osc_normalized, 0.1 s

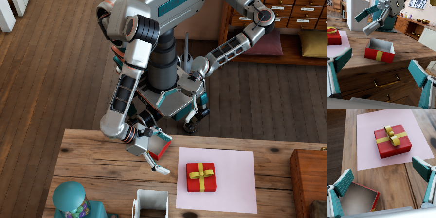R 592 -451 86, 55 51 -67, 71 -70 5, 134. L 446 -301 69, 29 -95 -14, -95 -30 0, 130. Camera 1117 -914 1377, -44 37 -82, 65 76 -1

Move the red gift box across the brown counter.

[-0.109, 0.010, -0.002, -0.014, 0.017, -0.103, -0.86, 0.000, 0.000, 0.000, 0.000, 0.000, 0.000, -0.81]
